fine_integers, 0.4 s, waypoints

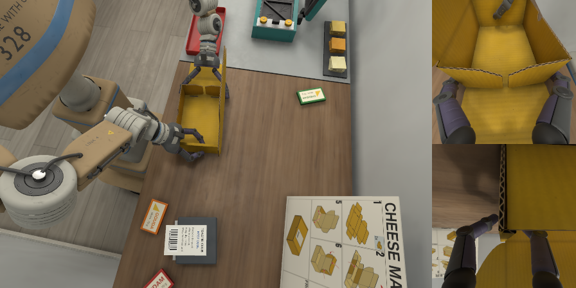R 465 -80 40, 65 14 -75, -18 98 2, 16, tips 0 -18 146, 0 14 145. L 419 128 23, 11 -84 -53, -99 -13 1, 126, tips 0 88 137, 0 -85 139. Base. Camera 584 -284 724, -10 32 -94, 97 25 -2
46475,-7955,4040,-2068,24073,1102,1564,0,-1785,14581,0,1439,14547,41878,12773,2320,17379,-15091,9466,12610,0,8750,13748,0,-8499,13909,0,0,0

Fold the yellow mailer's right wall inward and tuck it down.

45949,-13018,8687,-2454,25485,2098,2938,0,-2354,14588,0,2167,14567,42580,7992,2293,17402,-15080,9483,12610,0,7742,14244,0,-6819,14643,-4,-1,1
